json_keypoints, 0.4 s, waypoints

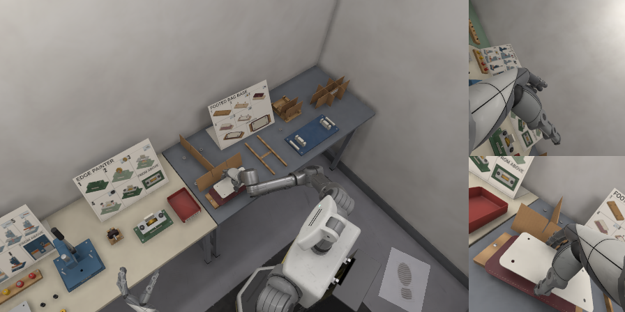R 609 -212 78, 4 10 -99, 97 -22 2, 92, tips 10 -4 134, 25 104 136, 6 104 135, -12 103 131. L 508 452 488, 57 -81 17, -82 -57 2, 104, tips 9 10 133, 25 -112 135, 7 -113 135, -11 -113 131. Base. Camera 96 518 1735, 31 -45 -84, -79 -62 4
{"right": {"points": [604.0, -223.8, 197.5, 554.4, -199.2, 77.3, 663.1, -224.3, 79.1], "thumb": [9.7, -3.8, 133.7], "index": [24.6, 104.0, 135.8], "middle": [6.4, 104.1, 135.0], "ring": [-12.4, 103.3, 131.3]}, "left": {"points": [440.3, 548.9, 466.6, 457.4, 416.9, 488.9, 558.9, 487.5, 486.2], "thumb": [8.8, 9.9, 133.1], "index": [24.9, -112.5, 134.8], "middle": [6.5, -112.5, 135.3], "ring": [-11.4, -113.1, 131.3]}, "base": [0.0, 0.0, 0.000]}

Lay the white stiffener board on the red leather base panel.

{"right": {"points": [607.1, -208.7, 180.5, 564.8, -185.7, 60.4, 659.2, -207.4, 62.1], "thumb": [11.9, 11.4, 135.6], "index": [23.8, 97.8, 136.8], "middle": [6.5, 99.4, 135.0], "ring": [-12.2, 97.6, 132.0]}, "left": {"points": [440.3, 548.7, 466.8, 457.4, 416.6, 488.9, 558.9, 487.2, 486.4]}}
